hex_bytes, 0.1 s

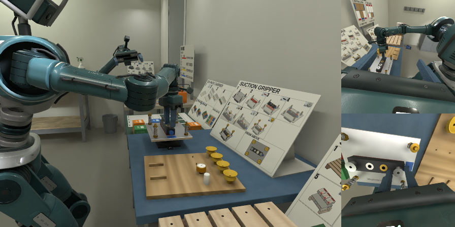R -1 276 885, -1 100 0, 54 0 -84, 34. L -200 36 1119, 30 22 -93, -95 14 -28, 110. Base. Camera 386, 0 26 97, 100 -1 0

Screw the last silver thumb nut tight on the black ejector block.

8007FF8007F27F8562B10800800800800800800000800800800
